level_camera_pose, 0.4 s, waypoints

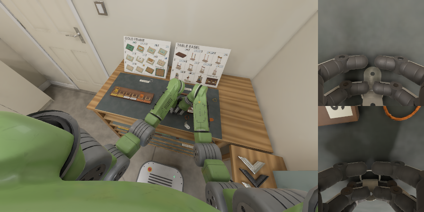R 129 664 415, -35 93 13, -35 0 -94, 5, tips 18 -12 130, 18 9 130, -18 10 130, -18 -9 130. L 82 680 432, -5 100 4, 35 -2 94, 7, tips 18 11 131, 18 -12 131, -18 -9 128, -18 10 128. Base. Camera 1509, 0 83 56, 100 0 0
R532666354465593513465500406005t500500500i500500500m500500500r500500500 L520670358495600504535498594007t500500500i500500500m500500500r500500500 B500500500

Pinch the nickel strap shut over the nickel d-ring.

R528666355466593513464500407000t500503500i500500501r500499501 L521672357494600502535500594007m500493507r500504506
